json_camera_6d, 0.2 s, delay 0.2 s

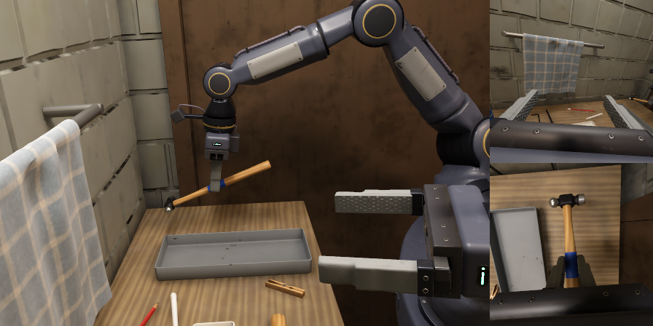R -64 44 959, -8 94 33, -2 -33 94, 20. L 89 63 404, -95 2 32, 29 -37 88, 110. Camera 468, -5 -94 -33
{"right": {"position": [-0.064, 0.044, 0.959], "rotation": [-0.997, -0.068, -0.048, -0.023, -0.335, 0.942], "gripper": 0.020}, "left": {"position": [0.089, 0.063, 0.404], "rotation": [-0.133, -0.929, -0.345, 0.293, -0.370, 0.882], "gripper": 0.110}}

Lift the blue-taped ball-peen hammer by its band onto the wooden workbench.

{"right": {"position": [-0.043, 0.082, 0.972], "rotation": [-0.992, -0.110, -0.059, -0.019, -0.333, 0.943], "gripper": 0.000}, "left": {"position": [0.089, 0.063, 0.405], "rotation": [-0.132, -0.929, -0.345, 0.293, -0.369, 0.882], "gripper": 0.110}}
